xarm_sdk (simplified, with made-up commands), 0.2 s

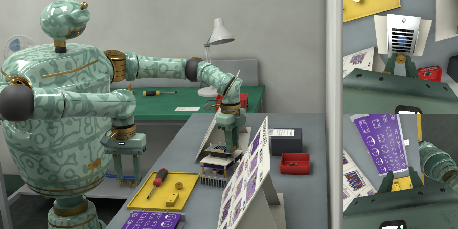R 421 -141 174, -1 -1 -100, -95 -32 1, 42. L 518 292 127, -1 1 -100, 10 99 1, 26. Base. Camera 1336 -1172 754, -56 78 -29, 82 56 -8
right.set_servo_cartesian([420.6, -141.0, 174.4, 179.5, -0.4, -71.1])
right.set_gripper_position(326)
left.set_servo_cartesian([518.1, 292.1, 127.4, 179.7, -0.6, 174.0])
left.set_gripper_position(198)
base.move(0.0, 0.0, 0.0)

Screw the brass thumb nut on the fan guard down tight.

right.set_servo_cartesian([420.6, -140.9, 174.3, 179.5, -0.4, -71.1])
left.set_servo_cartesian([518.6, 292.1, 126.8, 179.7, -0.6, 173.5])
left.set_gripper_position(307)
base.move(0.1, -0.2, 0.0)
